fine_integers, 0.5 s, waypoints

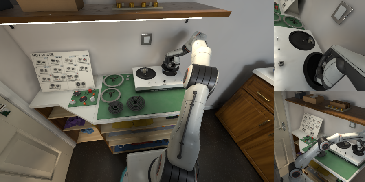R 752 -229 114, -4 -2 -100, 80 60 -5, 0, tips 26 54 154, 27 77 156, 9 64 89, -14 61 79, -31 60 72. Base. Head -7 46. Camera 22 146 631, 69 -8 -72, -12 -99 0
75152,-22856,11404,-13835,-27877,583,0,2567,5404,15399,2656,7695,15638,943,6414,8863,-1396,6144,7942,-3117,5958,7218,0,0,0,-1198,8001

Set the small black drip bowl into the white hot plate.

76424,-23731,8903,-13147,-28303,529,0,2657,6265,15004,2824,6741,15114,945,6417,8856,-1421,6111,7955,-3064,5955,7221,1,4,0,-1201,8001
